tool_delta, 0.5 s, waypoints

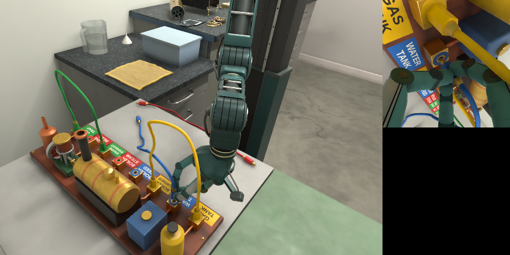R -3 502 398, -62 77 -11, -76 -63 -16, 2, tips 0 1 142, 12 7 150, -12 7 150. Base. Camera 581, 3 61 80, 100 -5 0

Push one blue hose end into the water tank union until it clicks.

R500492509500500500516t500498502i464485467m536485468 B500500500
